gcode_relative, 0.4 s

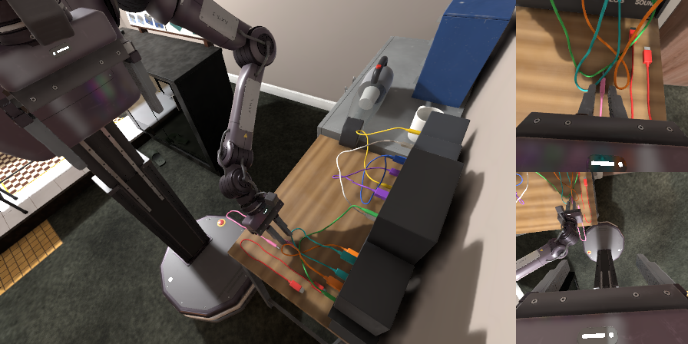R 308 -5 495, 0 0 -100, 0 -100 0, 110. L 429 145 30, 64 2 -77, 3 -100 0, 20. Base. Camera 627 -61 676, -49 41 -77, 77 61 -16

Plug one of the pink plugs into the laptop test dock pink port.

T2 G91 G1 X5.7 Y-0.7 Z-6.9 A0.0 B-1.5 C-0.5 S19.7
